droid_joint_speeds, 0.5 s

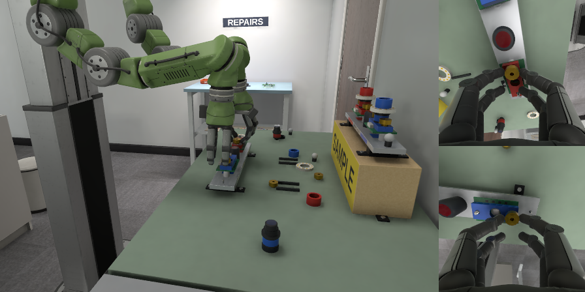R joints 2 -10 52 59 132 131 -148, 485 -218 84, -5 -1 -100, 13 -99 0, 23, tips 18 -19 147, 18 20 147, -18 20 147, -18 -20 146. L joints -32 17 23 62 127 129 149, 508 -31 85, 4 12 -99, -97 26 0, 23, tips 19 19 147, 18 -20 147, -18 -20 146, -18 21 147. Torso joints 813. Base. Camera 647 -929 366, -21 92 -33, 98 21 -2

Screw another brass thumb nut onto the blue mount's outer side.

[-0.01, 0.13, -0.17, 0.07, -0.04, 0.16, 1.03, 0.97, 0.000, 0.017, -0.008, 0.000, -0.025, -0.011, 0.000, -0.025, -0.010, 0.000, 0.021, -0.010, 0.01, -0.09, 0.09, 0.01, 0.13, -0.19, -0.99, 0.97, 0.000, -0.015, -0.008, 0.000, 0.020, -0.008, 0.000, 0.019, -0.008, 0.000, -0.022, -0.008, 0.000, 0.000, 0.000, 0.000]
